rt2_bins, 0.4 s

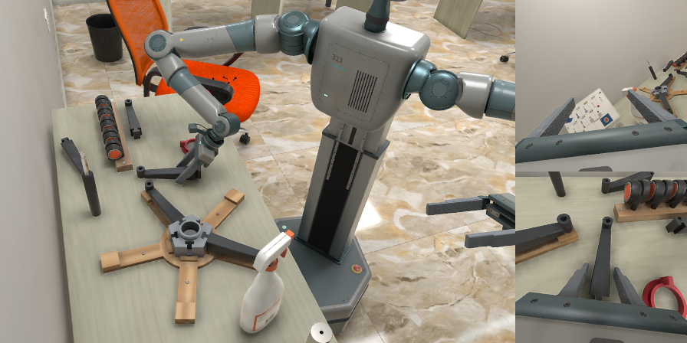R 442 -399 18, 35 -45 -82, -78 -62 0, 60. L 562 405 466, 68 -73 -7, -69 -60 -41, 128. Base. Camera 1264 358 1092, -64 -35 -68, -56 82 9

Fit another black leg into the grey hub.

0 128 128 129 127 129 129 203 128 128 128 128 128 128 0 128 128 128
